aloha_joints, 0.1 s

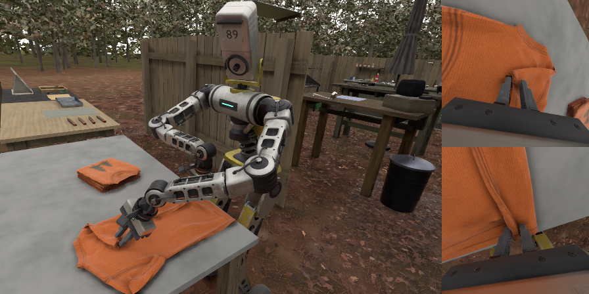R joints 66 1 -100 104 66 -98 103, 263 31 806, 1 -20 -98, 5 -98 20, 20. L joints 65 34 -84 74 73 -41 53, 598 129 808, 44 -38 -82, 12 -87 47, 20. Torso joints 408. Base. Camera 733 772 1347, -57 -74 -35, -80 60 6
[1.132, 0.601, -1.472, 1.286, 1.272, -0.709, 0.934, 0.18, 1.146, 0.018, -1.739, 1.810, 1.159, -1.713, 1.791, 0.18, 0.408, 0.000, 0.000, 0.000]

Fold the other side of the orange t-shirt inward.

[1.131, 0.605, -1.470, 1.282, 1.281, -0.709, 0.921, 0.18, 1.145, 0.013, -1.739, 1.806, 1.159, -1.714, 1.792, 0.18, 0.408, 0.000, 0.000, 0.000]
